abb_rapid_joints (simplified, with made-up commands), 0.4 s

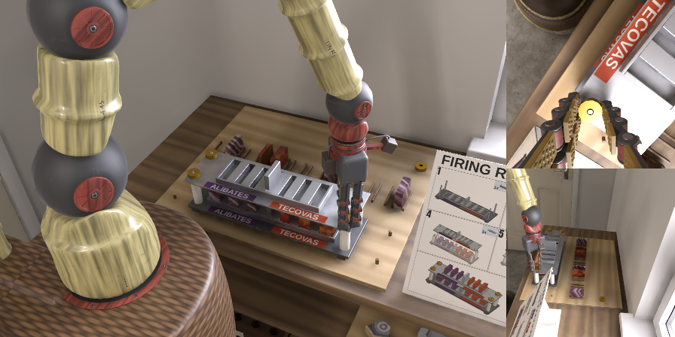R joints 33 15 44 99 0 22 -160, 427 -260 130, 0 0 -100, 80 60 0, 27. Torso joints 324. Base. Camera -388 -516 956, 67 38 -63, 44 -90 -8
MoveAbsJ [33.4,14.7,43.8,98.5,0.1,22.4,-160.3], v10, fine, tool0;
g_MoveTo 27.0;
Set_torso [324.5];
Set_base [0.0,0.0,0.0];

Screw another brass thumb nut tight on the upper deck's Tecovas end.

MoveAbsJ [33.3,14.8,43.8,98.3,-0.6,22.8,-107.5], v10, fine, tool0;
g_MoveTo 0.0;
Set_base [0.2,-0.1,0.0];
